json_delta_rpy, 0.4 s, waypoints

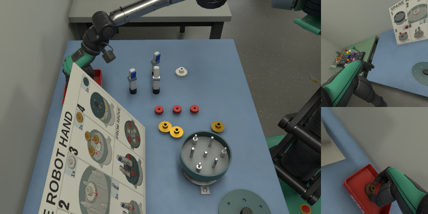R 628 -597 29, -1 0 -100, 95 -31 -1, 14, tips 15 27 124, 15 67 125, 7 45 62, -10 42 56, -22 42 51. L 543 178 241, 0 0 -100, -100 0 0, 96, tips 15 12 123, 21 -106 124, 4 -106 125, -12 -107 122, -28 -104 102. Base. Camera 849 8 686, -42 -46 -78, -75 66 2

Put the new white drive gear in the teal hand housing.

{"right": {"position": {"x": -10.8, "y": 5.1, "z": 37.6}, "rotation": {"roll": -0.4, "pitch": -0.5, "yaw": 0.4}, "grip": 0.14, "thumb": {"thumb_x": 0.1, "thumb_y": -0.2, "thumb_z": 0.0}, "index": {"index_x": 0.1, "index_y": -1.4, "index_z": 0.7}, "middle": {"middle_x": 0.0, "middle_y": -1.4, "middle_z": 8.8}, "ring": {"ring_x": 0.0, "ring_y": -2.0, "ring_z": 6.0}, "little": {"little_x": -0.1, "little_y": -1.2, "little_z": 4.2}}, "left": {"position": {"x": 0.2, "y": 0.3, "z": 0.2}}}
